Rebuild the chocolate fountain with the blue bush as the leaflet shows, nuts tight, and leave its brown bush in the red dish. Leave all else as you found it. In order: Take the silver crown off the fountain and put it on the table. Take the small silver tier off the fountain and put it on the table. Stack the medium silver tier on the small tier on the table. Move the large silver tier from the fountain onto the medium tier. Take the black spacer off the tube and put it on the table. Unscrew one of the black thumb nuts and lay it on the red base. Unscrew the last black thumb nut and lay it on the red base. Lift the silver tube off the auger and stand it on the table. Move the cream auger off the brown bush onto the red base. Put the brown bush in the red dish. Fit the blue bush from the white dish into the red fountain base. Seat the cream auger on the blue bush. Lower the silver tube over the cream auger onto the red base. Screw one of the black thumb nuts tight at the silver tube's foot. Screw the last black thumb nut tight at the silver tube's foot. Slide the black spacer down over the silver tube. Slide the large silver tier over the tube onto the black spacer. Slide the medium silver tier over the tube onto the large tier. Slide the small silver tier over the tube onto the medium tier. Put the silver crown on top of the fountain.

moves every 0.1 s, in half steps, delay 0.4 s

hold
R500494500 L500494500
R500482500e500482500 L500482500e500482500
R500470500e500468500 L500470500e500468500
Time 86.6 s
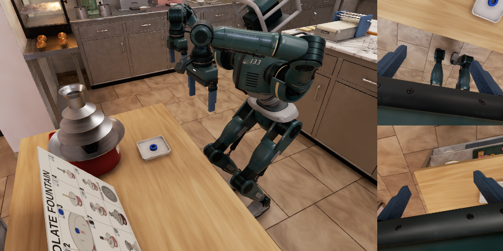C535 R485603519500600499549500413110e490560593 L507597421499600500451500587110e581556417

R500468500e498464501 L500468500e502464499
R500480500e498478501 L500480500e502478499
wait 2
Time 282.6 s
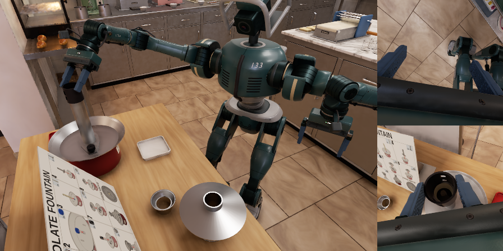C535 R401584424467564431410499543053e440575529 L604631399499600500417499556110e672600420

R500582500
R500582500e497520510
R501578502
R501568502
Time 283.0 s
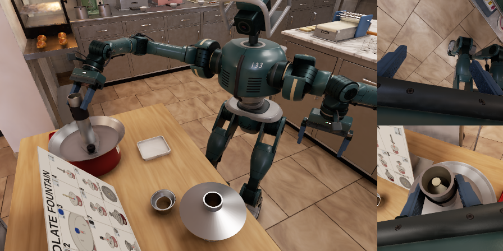C535 R401602424467564431410500543053e439582533 L604631399499600500417499556110e672600420

R501552502
R500532500
R500514500
hold
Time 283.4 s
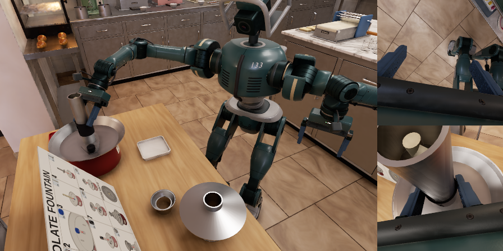C535 R401617424467564431410500543053e438587535 L604631399499600500417499556110e672600420

hold
R500500500500500500523
hold
hold
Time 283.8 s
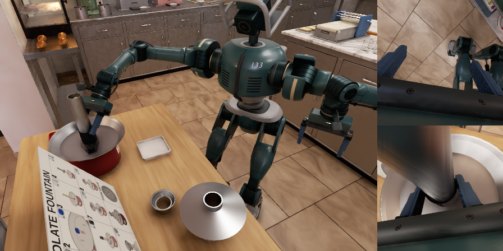C535 R401626424467564431410500543053e437590535 L604631399499600500417499556110e672600420

hold
hold
hold
hold
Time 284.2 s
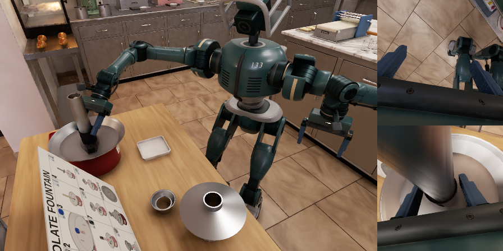C535 R401626424467564431410500543068e437590535 L604631399499600500417499556110e672600420

hold
R505490511
R512480524
R522470531
R532470531
R551476523500502500500
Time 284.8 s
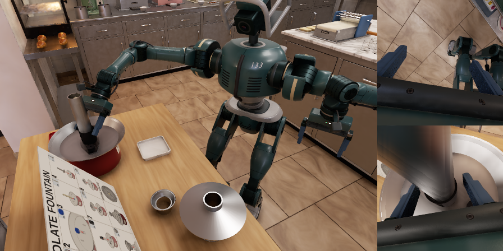C535 R401626424467564431410500543076e437590535 L604631399499600500417499556110e672600420

R567482511
R585490491
R595498472502496499500e499482474
R598504455502494499500e498476455
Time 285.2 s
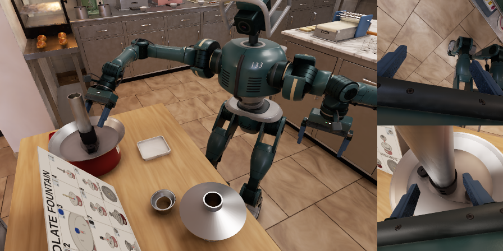C535 R407621431467564431410500543076e438589542 L604631399499600500417499556110e672600420

R596506445500494500500
R590510436500492500500
R589510432500490500500
R587510429500488500500
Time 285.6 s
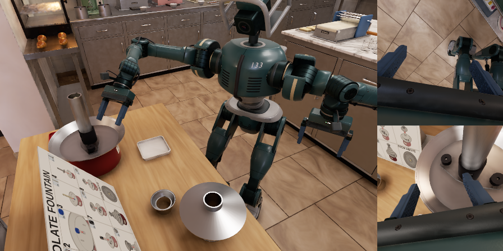C535 R423619429467564431410500543076e438588542 L604631399499600500417499556110e672600420

R584510428500486500500e511486416
R584510428500486500500e518486414
R584510428500486500500e521490416
R584512428500486500500e525496418
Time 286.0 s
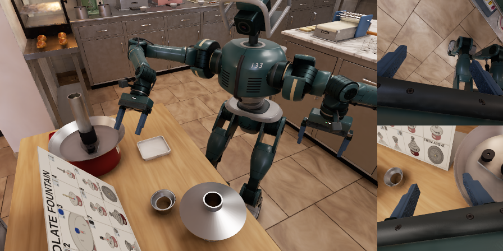C535 R444621414472564429407500537076e438584527 L604631399499600500417499556110e672600420

R586510427499484498500e530502418
R587510429499484498500e534506420
R586512431500484500500e539502423
R587510433498486501500e546500423
